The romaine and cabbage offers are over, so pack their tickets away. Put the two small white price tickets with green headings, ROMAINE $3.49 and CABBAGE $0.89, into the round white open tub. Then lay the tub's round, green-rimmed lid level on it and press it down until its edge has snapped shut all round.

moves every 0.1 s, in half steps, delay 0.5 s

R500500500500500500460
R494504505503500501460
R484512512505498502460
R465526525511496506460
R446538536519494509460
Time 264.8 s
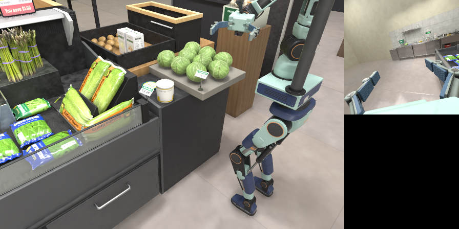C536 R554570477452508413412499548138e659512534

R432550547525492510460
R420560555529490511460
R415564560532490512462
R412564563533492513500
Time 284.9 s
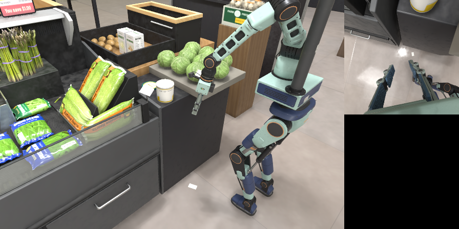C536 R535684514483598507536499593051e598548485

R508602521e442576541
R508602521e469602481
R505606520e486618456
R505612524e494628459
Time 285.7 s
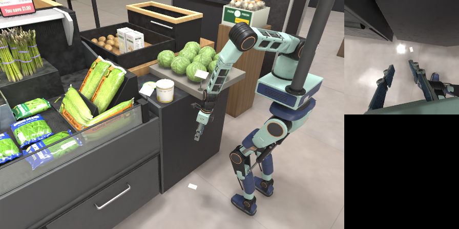C536 R542735522486599507542500591050e572584494

R502540508e507546497
R499520503e506524495
Re503508496
hold
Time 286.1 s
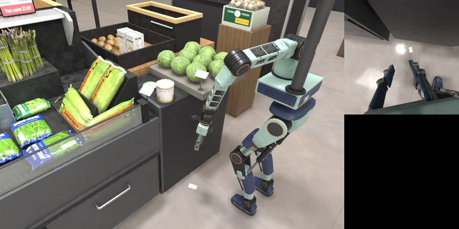C536 R544759527486599507542500591050e571609492

R500498500
hold
R500504500
R500510500e502510499
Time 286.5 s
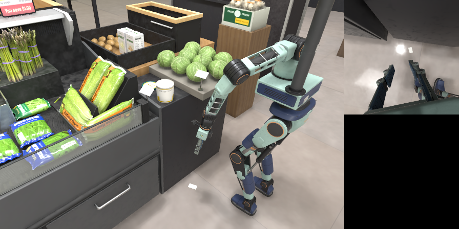C536 R544765528486599507542500591051e572615492

R500516500e501518497
R500522500e499524498
R500528500e500528500
R499534498e499534503
R500542500e501542502
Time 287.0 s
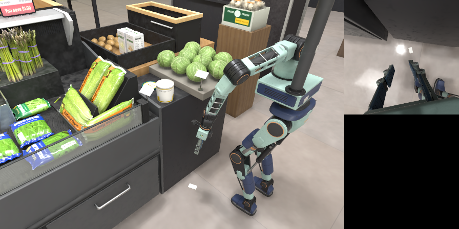C536 R544765528485599507542500591050e572616492

R501546502e501546502
R500542500e501542502
R500534500e500534500
R500532500e499534498
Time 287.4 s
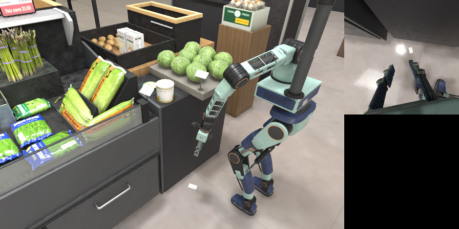C536 R544770528485599507542500591051e572622492

R500538500e499540498
R500544500e500544500
R500544500e500544500
R500544500e500544500
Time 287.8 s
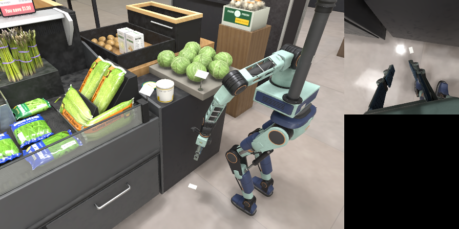C536 R544780528486599507542500591050e572631493

R500544500e500544500
R500544500e500544500
R500544500e500544500
R500540500e500542500
